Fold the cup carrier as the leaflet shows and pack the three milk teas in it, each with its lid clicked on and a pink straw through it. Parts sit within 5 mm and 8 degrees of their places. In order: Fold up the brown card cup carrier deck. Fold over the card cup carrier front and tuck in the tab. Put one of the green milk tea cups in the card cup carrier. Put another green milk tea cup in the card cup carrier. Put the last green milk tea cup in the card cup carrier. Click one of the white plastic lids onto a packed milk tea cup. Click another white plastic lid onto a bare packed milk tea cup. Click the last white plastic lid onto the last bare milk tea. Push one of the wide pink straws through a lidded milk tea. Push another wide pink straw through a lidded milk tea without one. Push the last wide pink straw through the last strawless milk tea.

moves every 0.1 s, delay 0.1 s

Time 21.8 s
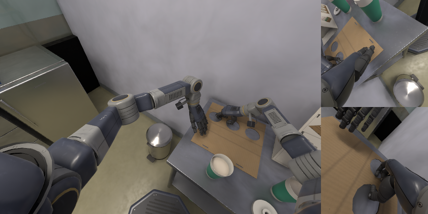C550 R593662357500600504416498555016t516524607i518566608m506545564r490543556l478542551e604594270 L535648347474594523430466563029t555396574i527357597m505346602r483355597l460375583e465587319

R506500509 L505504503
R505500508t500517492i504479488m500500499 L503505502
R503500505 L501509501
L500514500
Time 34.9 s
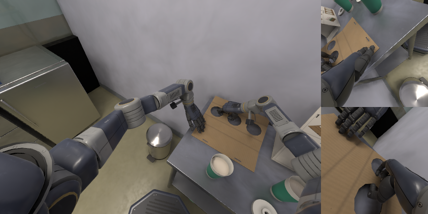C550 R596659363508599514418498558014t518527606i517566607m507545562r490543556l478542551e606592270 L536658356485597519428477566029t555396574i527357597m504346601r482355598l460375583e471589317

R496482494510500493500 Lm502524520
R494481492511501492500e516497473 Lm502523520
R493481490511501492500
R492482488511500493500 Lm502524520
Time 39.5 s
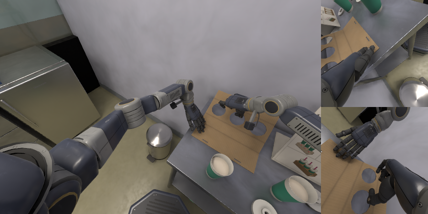C550 R586628350525593528429498570034t516514610i516581612m506543576r490540566l478540559e623573248 L536658356485597519429476566030t555396574i527357597m504346601r482355598l460375583e471589318

Rt499477512i504519510m498555546r496546554l497523547 Lm501525521
Rt498482505i505514503m499554531r498565542l493559539
Rt500491501m500538510r499550519l492563518
Rt500496499m500519500r501529500l496540499
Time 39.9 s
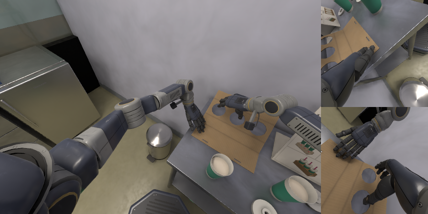C550 R586628350525593528429498570095t515490624i520605624m504594626r487589624l474575609e623573248 L536658356485597519429477566030t555396574i527357597m504346601r482355598l460375583e471589318

Rr500511498l500514495
Rl500506497
Rl500504498 Lm501525520
hold
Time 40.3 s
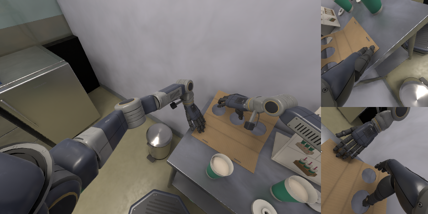C550 R586628350525593528429498570096t515488623i521605625m504606626r487606622l472603603e623573248 L536658356485597519429477566030t555396574i527357597m504346602r482355598l460375583e471589318

Rl500501500
hold
hold
hold
hold
hold
Lm501525521
hold
hold
hold
hold
hold
hold
hold
Lm502526522
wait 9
Lm501527521
hold
hold
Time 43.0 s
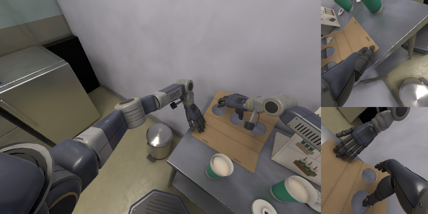C550 R586628350525593528429498570096t515488623i521605625m504606626r487606622l472603603e623573248 L536658356485597519428477566029t555396574i527357597m505346602r482355598l460375583e471589318

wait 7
Lm501525520
hold
hold
hold
R503500504500507502500t500508502i500497501m500497500r500497500l500497502 L494519499506500512500
R507499509500514504500t500517502i500488501m500488500r500489500l500490505 L494520499506500511500
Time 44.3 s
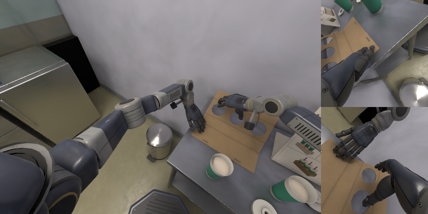C550 R586628350526593528430498571096t515488623i521605625m504606626r487606622l472603603e623573248 L536658356486597518429477566029t555396574i527357597m504347602r482355598l460375583e471589318

R511498512501520506500r500489500 L493521500505500510500
R513497514501524508500t499512500i500490500m500489500r500489500l501490504 L493522500504500510500m501524520
R514497515501526508500t499509499i501491499m500488500r500489500l501490502e497503509 L493522500505500510500
R515497516501526508500t500503500i500490500m500488500r500489500l500496501e496502512 L493521500505500510500
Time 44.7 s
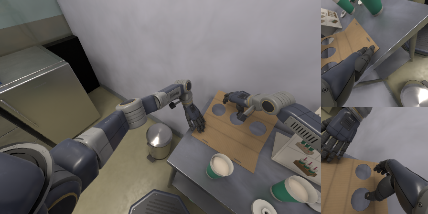C550 R591627355524595520456492590072t515505625i521592626m504593626r487593622l472591608e622575250 L536659356488598515428481567029t555396574i527357597m504347602r482355598l460375583e472589317

R514496516501526508500t500501500i500501500m500500499r500495500l500498500 L494521499505500510500m501524521
R514497515501526508500t501511499i500498500m500499499r500496500l500499500
R514497515501526507500t500502500i500498500m500498500 L495518498506500511500
R515497515501526507500t500506500 L495518498
